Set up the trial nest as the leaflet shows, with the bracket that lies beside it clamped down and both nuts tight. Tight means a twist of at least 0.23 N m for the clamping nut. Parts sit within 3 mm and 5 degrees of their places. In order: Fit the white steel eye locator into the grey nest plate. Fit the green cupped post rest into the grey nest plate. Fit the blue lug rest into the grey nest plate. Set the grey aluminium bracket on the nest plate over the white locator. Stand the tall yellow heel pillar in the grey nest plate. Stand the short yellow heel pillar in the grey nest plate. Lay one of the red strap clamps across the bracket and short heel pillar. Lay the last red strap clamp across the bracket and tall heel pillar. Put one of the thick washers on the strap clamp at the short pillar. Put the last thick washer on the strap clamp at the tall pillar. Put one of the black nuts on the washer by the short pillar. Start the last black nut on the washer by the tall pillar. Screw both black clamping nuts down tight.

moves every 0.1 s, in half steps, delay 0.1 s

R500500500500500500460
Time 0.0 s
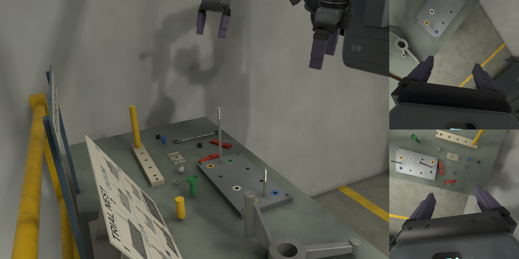C524 R515542544478597487428494569094e589474601 L581548451497598519558486580094e625480374

R513508504501494498460 L493504489501496503500
R532522512503486497460 L484512472502492507500
R543532522497488497500 L476518457503486511500
R546534529484494497500 L470520447504482514500
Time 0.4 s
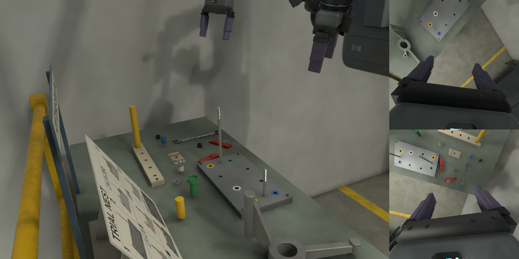C524 R519545546481597486424494565092e590476603 L578550447493598520555488583094e627482372

R543532530478498497460e540588575 L465520443504482514500
R531524522473504500465e551574560 L466522441504482514500
R519514514468512501500e562554544 L467520444502482513500
R512510510466514502500e572536531 L467520444502482515500
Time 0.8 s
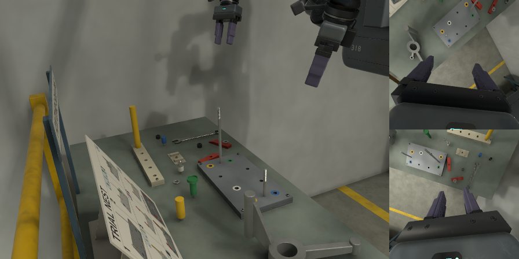C524 R527551552481593468425507565036e599493618 L571555434479596521544490589094e633488363

R502506507459518504500e579532522 L462524434503478518500
R495502503453522504500 L455528421502474520500
R486498498449524503500 L451530416500472521500
R476498495449524503500 L451530414500472521500
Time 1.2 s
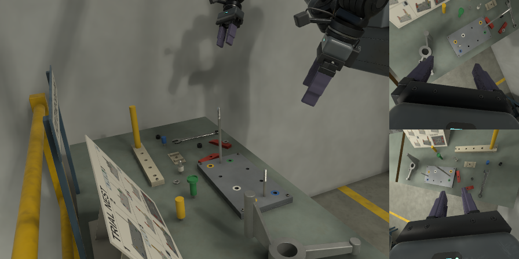C524 R527552553472577443434528570036e615502624 L562560418463591518529493596094e641496356

R468502490448522500500 L451528414499472523500e534536477
R463504484448522499500 L454528412497472522500e531532480
R455506478449522497500 L454528412497472522500e524536484
R447510469448520492500 L453528414495472522500e519532487
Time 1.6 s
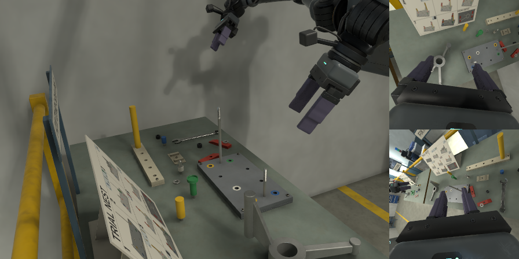C524 R520552550460550423446555564036e622513628 L551567399446584507509497600094e648505351

R441518454449518488500 L459524422496474520500
R435524440452516485500 L466520435497478516500
R435528425459510485500 L473514452496484511500
R440530416469506486500 L481510467497490510500
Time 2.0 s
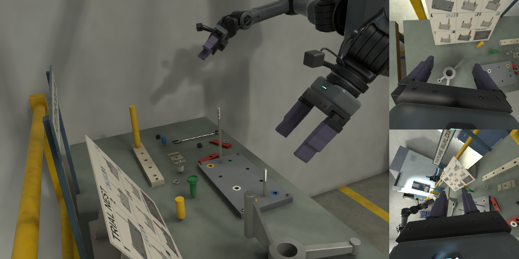C524 R506556538454524415460581544036e612523629 L543572383436577494491500600094e651511349

R446532410479502487500 L491506482
R454532404489500488500 L499502496499498502500
R460528400499498491500
R466526399505496497500
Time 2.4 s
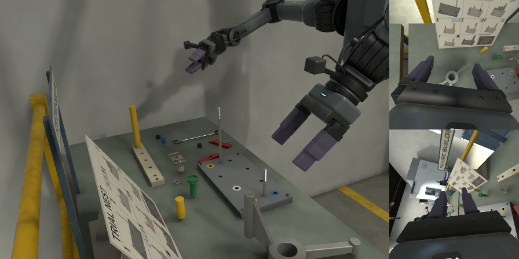C524 R495563518455516412469589532036e589529624 L541573380434574491487500599094e651513348

R471526397516494503500
R478528397525492508500
R482524409535488515500
R486522424543488522500e434492448
